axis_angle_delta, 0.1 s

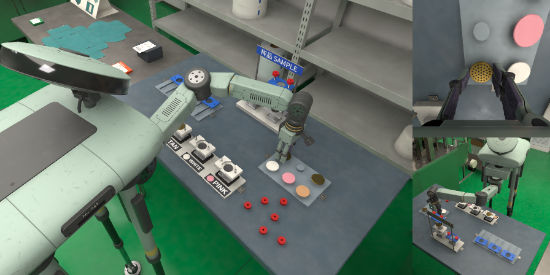R 657 -358 34, 0 0 -100, -98 20 0, 47. Base. Camera -110 -538 899, 55 40 -73, 59 -81 0

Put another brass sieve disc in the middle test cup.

position: 0.0 0.0 0.7; gripper: 4.3
